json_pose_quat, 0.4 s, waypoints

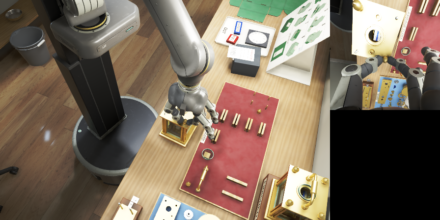R 547 -37 168, 0 0 -100, 91 41 0, 9, tips 0 -17 175, 30 95 176, 0 15 177, -30 95 176. Base. Camera 799 -410 885, -38 41 -83, 75 66 -1
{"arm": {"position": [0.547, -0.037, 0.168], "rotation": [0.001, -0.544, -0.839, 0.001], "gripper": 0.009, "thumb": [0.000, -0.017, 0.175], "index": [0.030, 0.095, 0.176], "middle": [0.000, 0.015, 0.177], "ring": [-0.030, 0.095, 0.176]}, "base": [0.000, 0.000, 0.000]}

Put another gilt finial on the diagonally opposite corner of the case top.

{"arm": {"position": [0.548, -0.036, 0.168], "rotation": [0.000, -0.851, -0.526, -0.002], "gripper": 0.000, "thumb": [0.000, 0.001, 0.168], "middle": [0.000, -0.012, 0.164], "ring": [-0.030, 0.094, 0.176]}}
